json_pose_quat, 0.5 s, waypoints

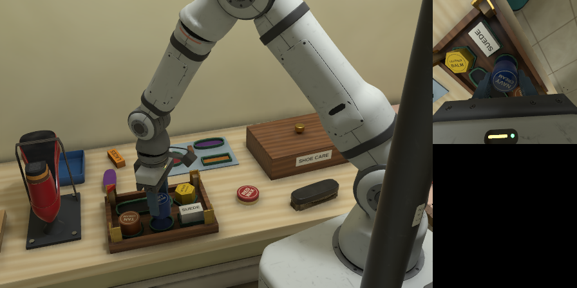R 448 294 76, 0 0 -100, -74 68 0, 49. Base. Camera -360 538 769, 75 -37 -54, -46 -89 -2
{"arm": {"position": [0.448, 0.294, 0.076], "rotation": [0.000, 0.402, -0.916, 0.000], "gripper": 0.049}, "base": [0.000, 0.000, 0.000]}

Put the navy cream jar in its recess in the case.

{"arm": {"position": [0.445, 0.295, 0.062], "rotation": [0.001, 0.402, -0.916, -0.001], "gripper": 0.046}}
